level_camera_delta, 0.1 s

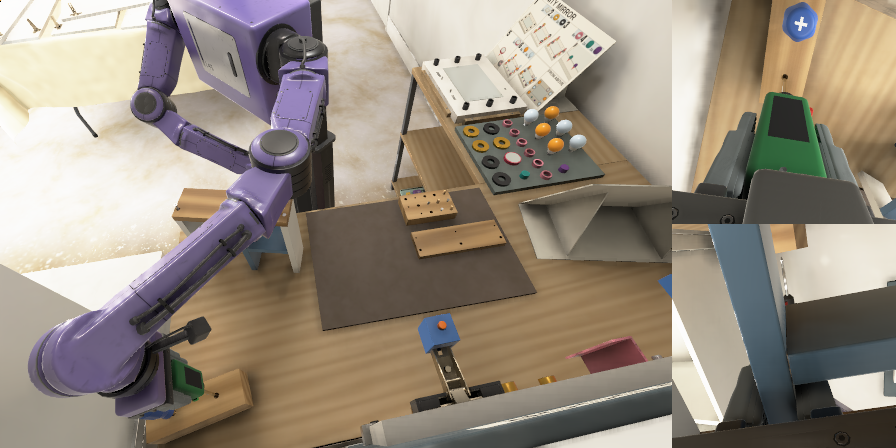R -236 655 415, -7 0 -100, 100 0 -7, 20. L -261 555 75, 2 100 0, -35 1 94, 46. Base. Camera 799, -1 83 56, 100 2 0

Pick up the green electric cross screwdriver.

R500500500500500500480 L495444516500510500490
